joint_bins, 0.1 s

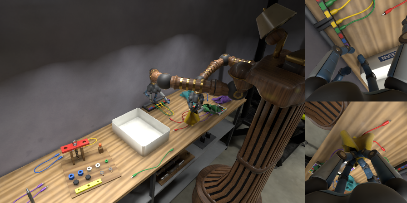R joints 6 85 -102 112 80 -81 99, 452 152 166, 1 0 -100, 99 14 1, 6, tips 0 -7 178, 13 4 179, 0 19 170, -14 4 179. L joints 44 89 -107 77 95 -74 60, 780 341 148, -4 -2 -100, -88 -47 5, 163, tips 0 149 154, 19 0 179, 0 -34 132, -19 0 179. Torso joints 397. Base. Camera -479 1331 1170, 66 -52 -54, -59 -81 5

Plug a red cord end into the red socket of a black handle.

128 128 128 128 128 128 128 1 128 128 128 128 128 128 128 128 128 128 128 128 128 128 128 128 128 128 128 213 128 128 128 128 128 128 128 128 128 128 128 128 128 128 128 128
